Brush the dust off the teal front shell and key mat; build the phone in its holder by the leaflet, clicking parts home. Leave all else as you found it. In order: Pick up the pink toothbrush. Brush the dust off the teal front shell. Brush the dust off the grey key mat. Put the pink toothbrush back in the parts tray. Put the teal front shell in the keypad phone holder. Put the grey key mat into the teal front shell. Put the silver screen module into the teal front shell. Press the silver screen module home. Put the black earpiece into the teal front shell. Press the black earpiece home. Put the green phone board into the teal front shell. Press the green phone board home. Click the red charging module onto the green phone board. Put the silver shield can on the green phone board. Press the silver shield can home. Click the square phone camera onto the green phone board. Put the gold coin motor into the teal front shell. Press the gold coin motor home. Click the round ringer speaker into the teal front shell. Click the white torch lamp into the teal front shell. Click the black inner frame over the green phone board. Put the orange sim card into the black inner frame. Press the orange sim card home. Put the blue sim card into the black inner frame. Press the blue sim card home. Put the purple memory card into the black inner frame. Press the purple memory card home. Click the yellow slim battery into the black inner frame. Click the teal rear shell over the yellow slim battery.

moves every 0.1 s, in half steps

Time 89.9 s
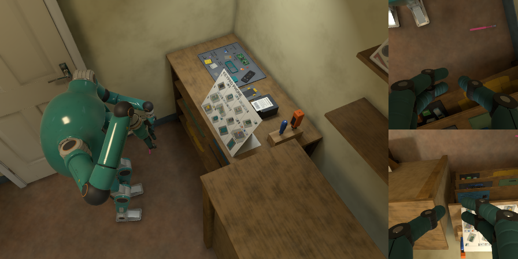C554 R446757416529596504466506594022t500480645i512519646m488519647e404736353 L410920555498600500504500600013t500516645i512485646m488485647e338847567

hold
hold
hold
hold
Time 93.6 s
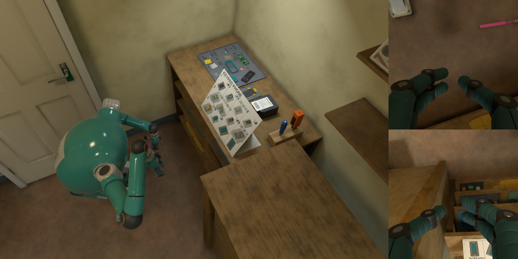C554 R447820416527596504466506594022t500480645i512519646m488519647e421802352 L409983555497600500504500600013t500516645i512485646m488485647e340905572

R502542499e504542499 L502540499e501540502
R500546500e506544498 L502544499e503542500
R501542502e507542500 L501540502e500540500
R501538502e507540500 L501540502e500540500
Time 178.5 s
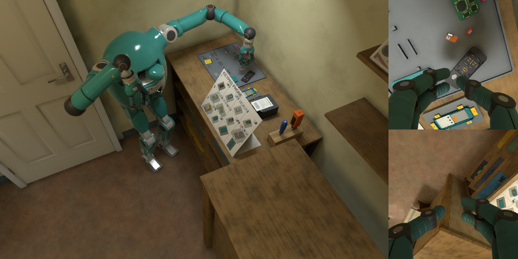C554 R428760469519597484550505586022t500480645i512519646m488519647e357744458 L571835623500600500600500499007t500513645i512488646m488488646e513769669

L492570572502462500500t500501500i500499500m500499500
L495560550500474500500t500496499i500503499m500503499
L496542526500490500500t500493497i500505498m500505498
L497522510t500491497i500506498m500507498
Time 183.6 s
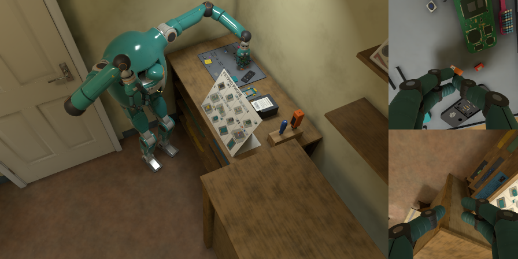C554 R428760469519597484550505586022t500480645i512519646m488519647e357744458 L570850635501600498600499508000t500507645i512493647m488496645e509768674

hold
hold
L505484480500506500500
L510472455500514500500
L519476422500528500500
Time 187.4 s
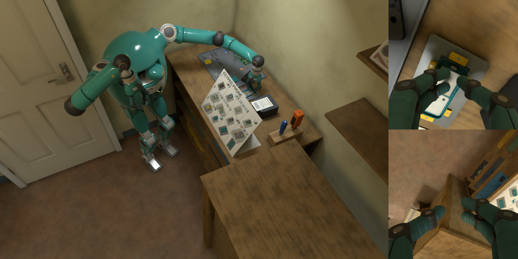C554 R428760469519597484550505586022t500480645i512519646m488519647e357744458 L581850578500600499578499438008t500513646i512488646m488488647e526791630

L483490477
L488496484
L495498491
hold
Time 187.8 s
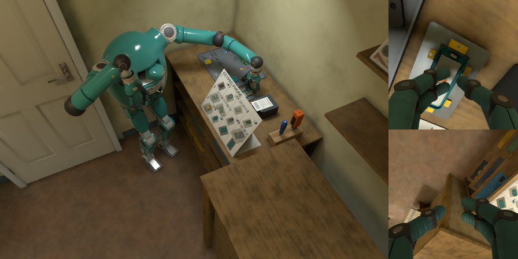C554 R428760469519597484550505586022t500480645i512519646m488519647e357744458 L579849575500600499578499438008t500513646i512488646m488488647e526791629

L500500500
hold
L500500500500502500500
L502500502502518498500
L503500505505536495500
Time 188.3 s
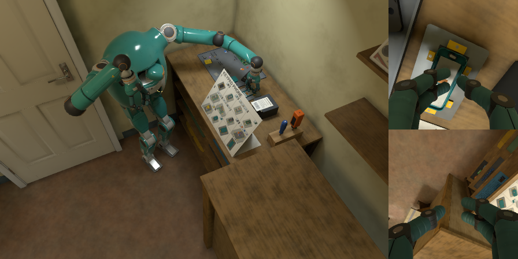C554 R428760469519597484550505586022t500480645i512519646m488519647e357744458 L579849575501600500572499431008t500513646i512488646m488488647e526791629

L505500507507554493500
L507500507511568492500
L507500507513574492500
L507500509515576494500
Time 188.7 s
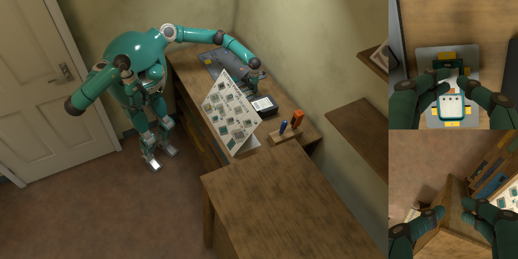C554 R428760469519597484550505586022t500480645i512519646m488519647e357744458 L581849577509599506529503404008t500513646i512488646m488488647e527789630

L507500509517574494500
L507500507519574495500
L507500509521574497500
L507498509522574499500
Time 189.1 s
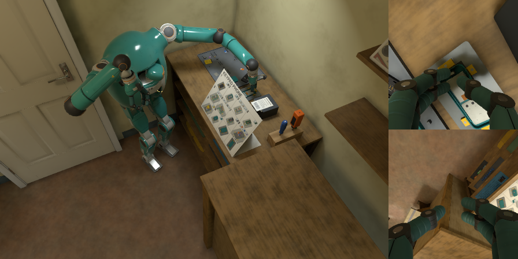C554 R428760469519597484550505586022t500480645i512519646m488519647e357744458 L582849579519597513474518405008t500513646i512488646m488488647e527787631

L507500509524572501500
L507500507524572501500
L507502507524568501500
L507502509524558503500
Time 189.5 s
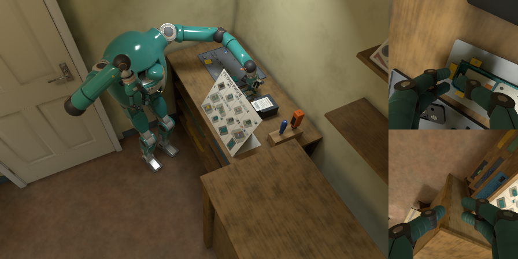C554 R428760469519597484550505586022t500480645i512519646m488519647e357744458 L584849581527594519431533436008t500513646i512488646m488488647e527785631

L507506509516534502500
L507508507504512501500
L503510505
L502508502
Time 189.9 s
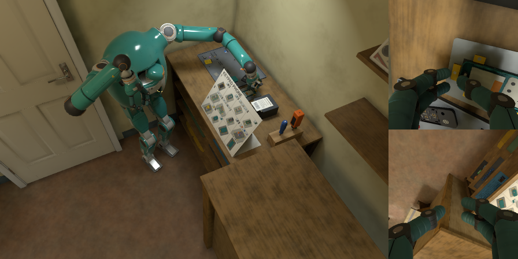C554 R428760469519597484550505586022t500480645i512519646m488519647e357744458 L585851582528594520424535444008t500513646i512488646m488488647e527785631

L500506500
L500504500
L500506500
L500508500
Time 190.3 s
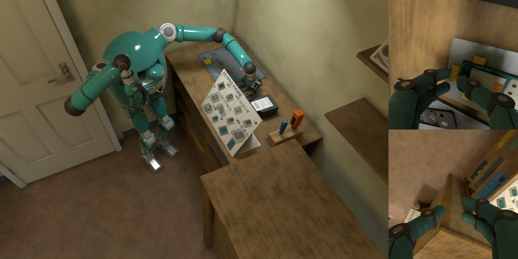C554 R428760469519597484550505586022t500480645i512519646m488519647e357744458 L585852582528594520425535444008t500513646i512488646m488488647e527786631

L500508500
L500508500
L500510500
L500512500
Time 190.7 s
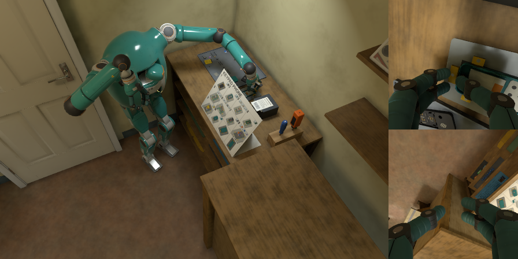C554 R428760469519597484550505586022t500480645i512519646m488519647e357744458 L585853582528594520425535444006t500511644i512488646m488488647e527786631

L502514502
L502514502
Lt500504502
Lt500505503
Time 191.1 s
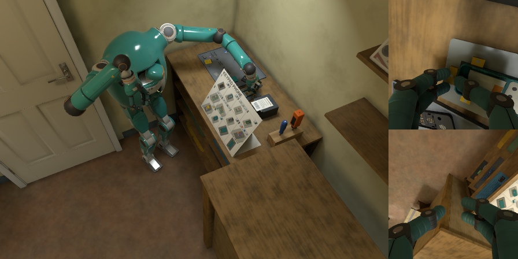C554 R428760469519597484550505586022t500480645i512519646m488519647e357744458 L585854582528594520425535444004t500509644i512488646m488488647e527787631

L502502502t500506503
L502496502t500507504
L500490502t500507503
L498484502500500502500
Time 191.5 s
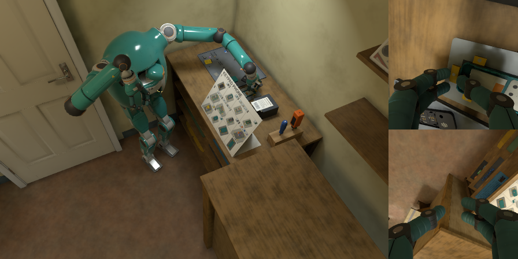C554 R428760469519597484550505586022t500480645i512519646m488519647e357744458 L585852582528594520424534444009t500515647i512488646m488488647e527786631

L491480507490500517500t500505501
L484478516477500531500t500499499
L476488525473498536500t500497499
L474500527475498535500
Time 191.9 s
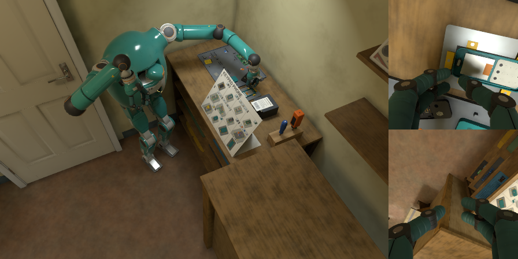C554 R428760469519597484550505586022t500480645i512519646m488519647e357744458 L581849586507600505420508441010t500515646i512488646m488488647e526784637

L482502516483500522500t500497499
hold
L498500500500500502500
hold
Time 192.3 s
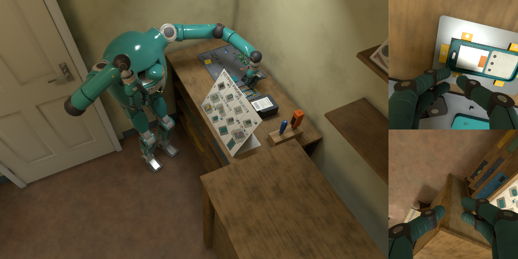C554 R428760469519597484550505586022t500480645i512519646m488519647e357744458 L579849587500600500420500441008t500513646i512488646m488488647e526784639

L500498502t500504500i500496500m500496500
L499486520t500512500i500488500m500487500
L498474542500502500500t500514500i500486500m500486500e493488537
L493476574502504500500
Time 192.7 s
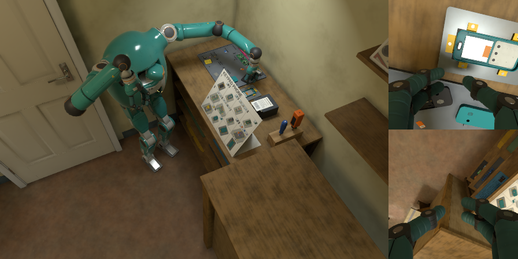C554 R428760469519597484550505586022t500480645i512519646m488519647e357744458 L578845593500600500419500441030t500524646i512478647m488477647e525782643

L489486602504506503500
L490490614504508503500
L490496614504508503500
L490498614504508503500
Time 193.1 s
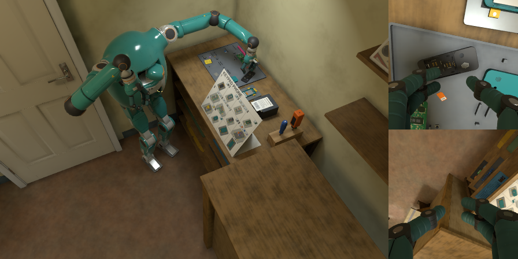C554 R428760469519597484550505586022t500480645i512519646m488519647e357744458 L576844618499600503416501446036t500527646i512474647m488474647e519775659

L490496614504508503500
L488496613503506505500
L488496613503506505500
L489496616504508503500
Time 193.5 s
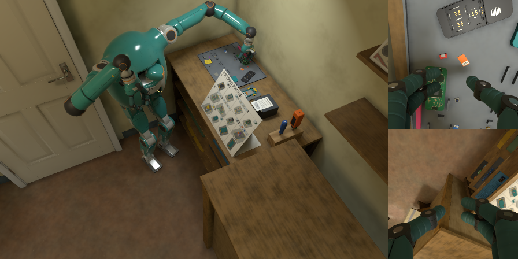C554 R428760469519597484550505586022t500480645i512519646m488519647e357744458 L574843643497600506413500451037t500527646i512474647m488474647e512764670

L490498612504508503500
L490504600504506503500
L492510582504504501500
L496516554502502500500
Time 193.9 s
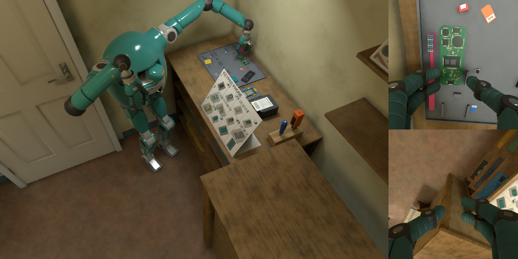C554 R428760469519597484550505586022t500480645i512519646m488519647e357744458 L572845663497600508411501455037t500527646i512474647m488474647e507757673

L496520528
L498516512
L499506504
hold
hold
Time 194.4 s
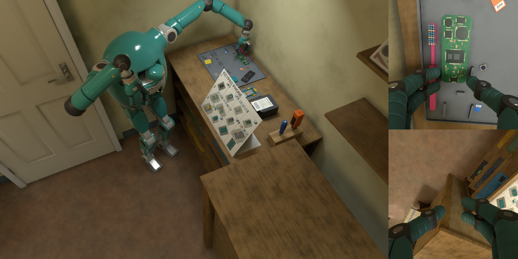C554 R428760469519597484550505586022t500480645i512519646m488519647e357744458 L572847665496600508411500455037t500527646i512474647m488474647e507758674

L500506498
L500512498
L500518498498500498500
L500522500
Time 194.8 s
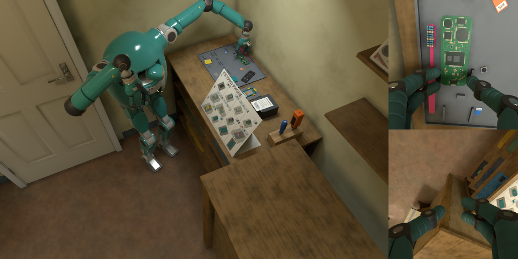C554 R428760469519597484550505586022t500480645i512519646m488519647e357744458 L572849665497600508411501455037t500527646i512474647m488474647e508759674

L498526500498500500500
L500524500
L500520500
L500512502
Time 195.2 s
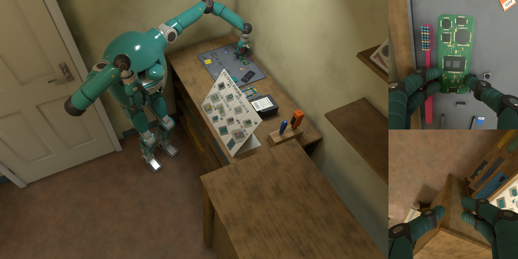C554 R428760469519597484550505586022t500480645i512519646m488519647e357744458 L572854664497600507411500455037t500527646i512474647m488474647e508762674

hold
hold
Lt500496500i500504500m500505500
Lt500495500i500505500m500506500
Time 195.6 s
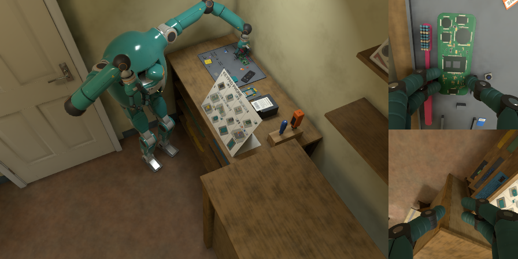C554 R428760469519597484550505586022t500480645i512519646m488519647e357744458 L572855665497600507411500455033t500526646i512475647m488476647e508762674

Lt500495500
Lt500495500i500505500m500506500
Lt500499500i500505500m500501500
L500502500t500497499i500502499m500503499
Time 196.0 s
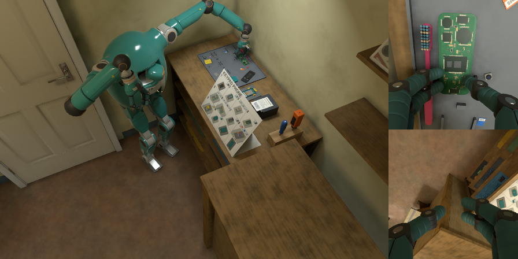C554 R428760469519597484550505586022t500480645i512519646m488519647e357744458 L572855665497600507411500455028t500524646i512478647m488479647e508762674

Lt500493498i500504499m500505498
Li500504498
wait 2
L500500500t500494498
L500496500
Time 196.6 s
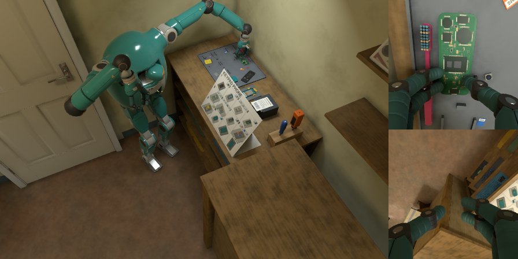C554 R428760469519597484550505586022t500480645i512519646m488519647e357744458 L572855665497600507411500455028t500523646i512478647m488479647e508762674

L500492500
L500486500
L500480500
L500480500
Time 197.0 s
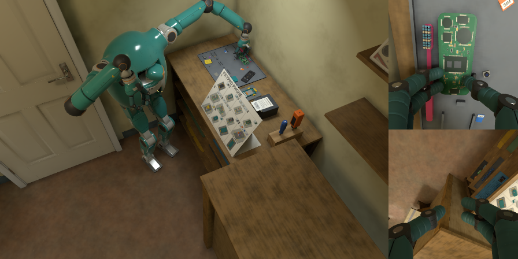C554 R428760469519597484550505586022t500480645i512519646m488519647e357744458 L572852665497600507411501455028t500523646i512478647m488479647e508760674

L500482500
L500486500
L500490500
hold
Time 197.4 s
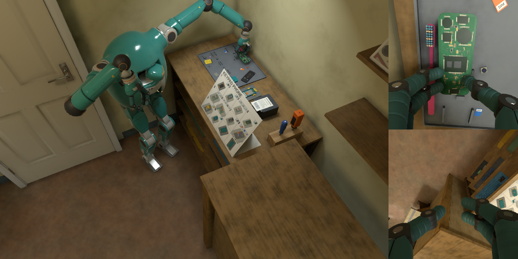C554 R428760469519597484550505586022t500480645i512519646m488519647e357744458 L572849665497600507411500455028t500523646i512478647m488479647e507758674

L500498500
hold
hold
L501484480500498500500
L498470455500490500500
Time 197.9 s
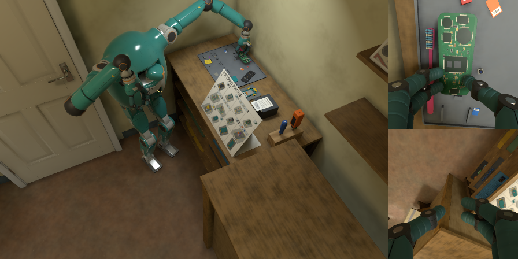C554 R428760469519597484550505586022t500480645i512519646m488519647e357744458 L572847662497600507412500453028t500523646i512478647m488479647e507758674

L495474422500470498500
L493488396498448498500
L494496384498438498500
L495500382498436498500
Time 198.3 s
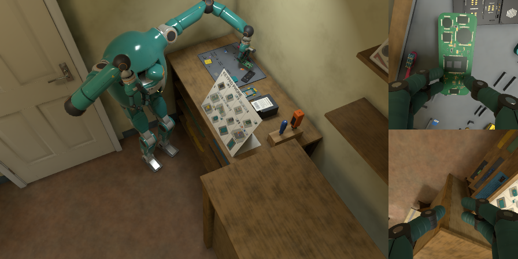C554 R428760469519597484550505586022t500480645i512519646m488519647e357744458 L570844640496600505435501424028t500523646i512478647m488479647e510760672

L493502382498436498500
L493500382498436498500
L493500382500436500500
L493502382500436500500e534542446
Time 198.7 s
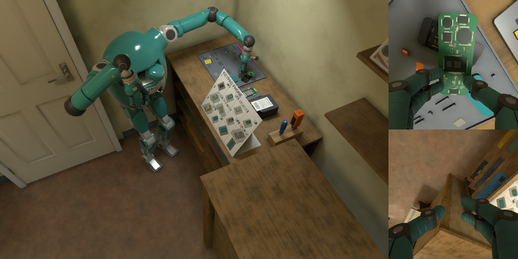C554 R428760469519597484550505586022t500480645i512519646m488519647e358744458 L568844614495600502478501402028t500523646i512478646m488479647e516771664

L493502382498436500500
L493500382498436500500
L490504383500436502500
L492504386500440500500
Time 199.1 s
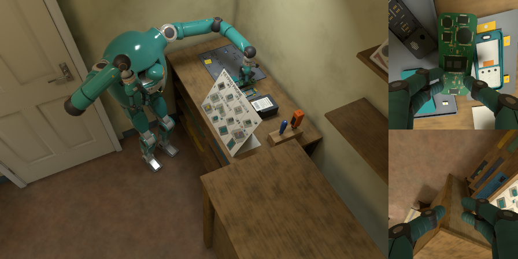C554 R428760469519597484550505586022t500480645i512519646m488519647e357744458 L566844588494600498526500403028t500523646i512478647m488479647e523780650

L494510400500452500500
L496516419500468500500
L497522449500484500500
L498526473
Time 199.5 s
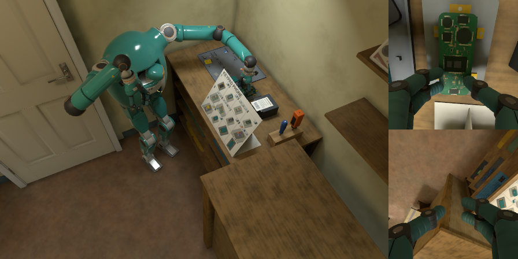C554 R428760469519597484550505586022t500480645i512519646m488519647e357744458 L565848573494600497545500411028t500523646i512478647m488479647e526785636

L499518492
hold
L500500500
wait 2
L500502500t500495499i500503499m500504499
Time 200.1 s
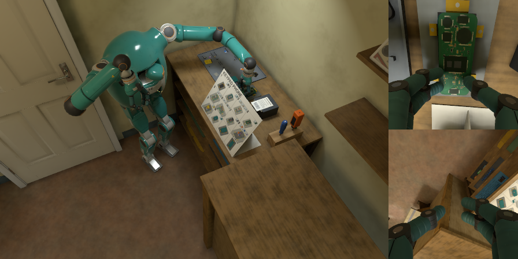C554 R428760469519597484550505586022t500480645i512519646m488519647e357744458 L565849572494600497545500411028t500523646i512478647m488479647e526787635

L500506500t500496499
L498508500i500502499m500503499
L498508502500500498500
L500508502t500497499
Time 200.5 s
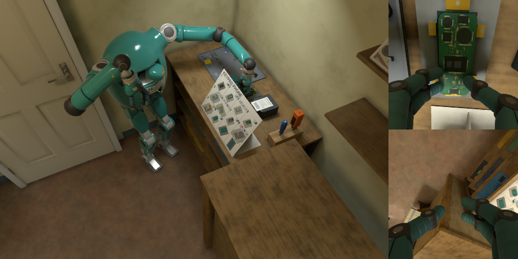C554 R428760469519597484550505586022t500480645i512519646m488519647e357744458 L565851572495600497545500411028t500523646i512478646m488479647e526787635

L500506500i500502500
L500504498
L500504500
L500504500
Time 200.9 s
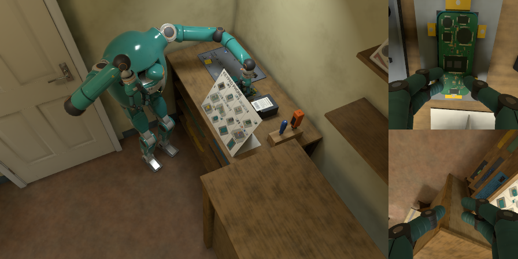C554 R428760469519597484550505586022t500480645i512519646m488519647e357744458 L565852572495600497545500411028t500523646i512478647m488479647e526788635

hold
L500502500
Lm500503499
Lt500499499i500501499m500501499
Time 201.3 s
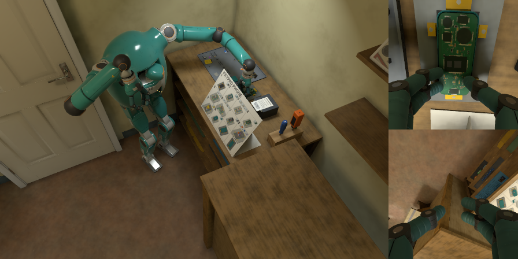C554 R428760469519597484550505586022t500480645i512519646m488519647e357744458 L565853572495600497545500411028t500523646i512478647m488478647e526788635

Lt500501500i500499500m500499500
Lt500502500i500498500m500497500
Lt500502500i500497500
Lt500502500m500497500
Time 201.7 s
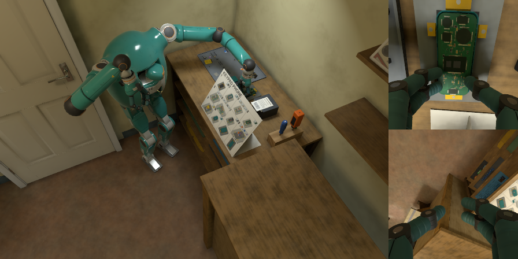C554 R428760469519597484550505586022t500480645i512519646m488519647e357744458 L565853572495600497545500411032t500525645i512476646m488477647e526788635

L500498500i500498500m500497500
L500488500
L504478501i500501500m500499500
L517476507i500501500
